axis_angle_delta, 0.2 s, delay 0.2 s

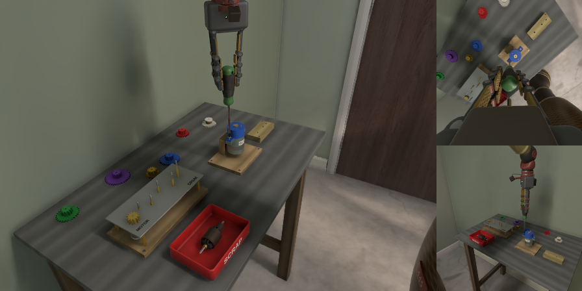R 640 -295 263, -1 1 -100, -87 -49 0, 32. Camera 440 419 550, 26 -80 -55, -96 -29 -3

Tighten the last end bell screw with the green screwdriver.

position: -0.4 -0.2 -0.2; rotation: -0.01 0.00 -1.00 51.6; gripper: 0.0
